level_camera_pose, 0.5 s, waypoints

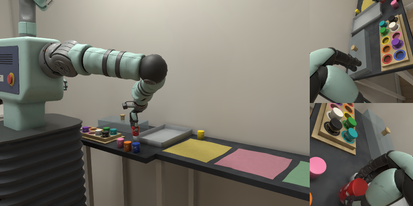R -97 343 1246, 0 100 0, -32 0 95, 27, tips 13 19 105, 17 58 105, 3 59 105. L -540 195 1548, 0 100 0, -99 0 10, 81, tips 13 10 103, 18 -89 104, 3 -90 105. Base. Camera 429, 0 18 98, 100 2 0
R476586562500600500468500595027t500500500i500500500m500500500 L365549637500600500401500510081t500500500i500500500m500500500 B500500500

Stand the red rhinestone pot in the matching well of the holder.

R464578573500600500471500596012t500513497i500493499m501496499
